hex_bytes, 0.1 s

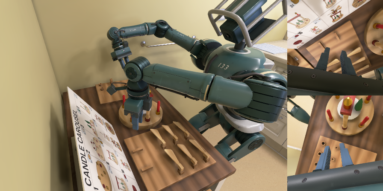R -82 401 866, 37 88 -30, -63 0 -78, 24. L -13 406 432, 0 100 0, 34 0 94, 28. Base. Camera 1388, 1 55 83, 100 -2 0

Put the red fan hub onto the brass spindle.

800800800800800800C80800800800800800800BE88137DF81E
